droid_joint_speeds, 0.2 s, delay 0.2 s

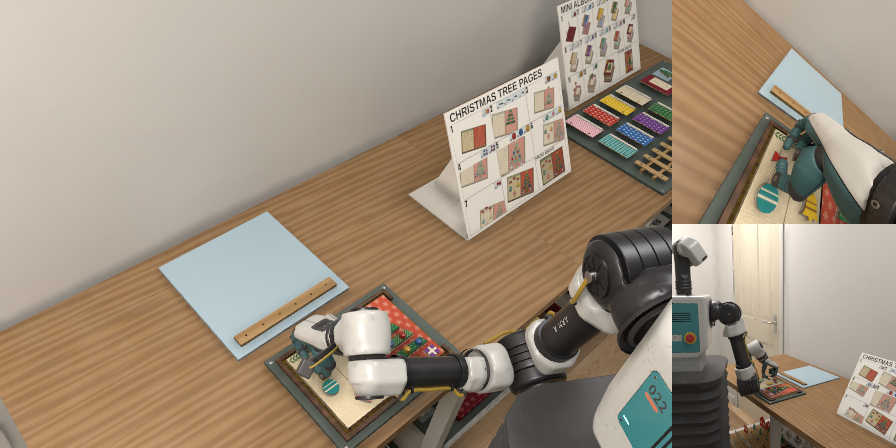R joints -4 13 114 -18 -92 61, 367 -365 25, -2 4 -100, 48 -88 -5, 7, tips 17 31 106, 18 61 108, 7 45 64, -10 43 57, -22 41 52. Torso joints 365. Base. Camera 530 229 1008, -20 -68 -71, -98 19 9

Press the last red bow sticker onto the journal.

[-0.02, 0.01, -0.04, 0.00, 0.06, 0.02, 0.93, 0.000, 0.000, 0.000, 0.000, 0.000, 0.000, 0.000, -0.003, 0.015, 0.000, -0.012, 0.024, 0.004, -0.010, 0.012, 0.000, 0.000, 0.000, 0.00]
